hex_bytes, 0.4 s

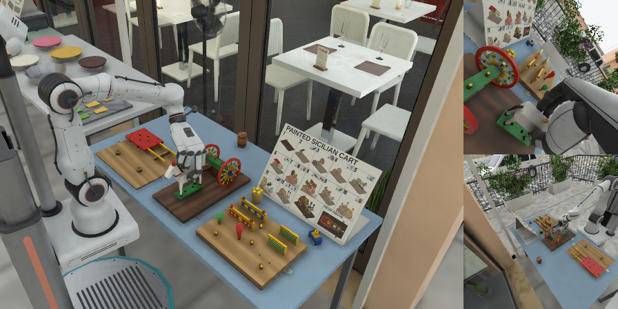R -138 932 1165, -18 97 -17, 70 0 -71, 30, tips 21 40 176, 33 91 178, 9 91 177, -14 61 80, -31 59 72. Base. Camera 1048, 2 59 81, 100 -3 0

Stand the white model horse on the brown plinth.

8287F68A8800800800E49800800800800800800800800800800800800800800800800800800
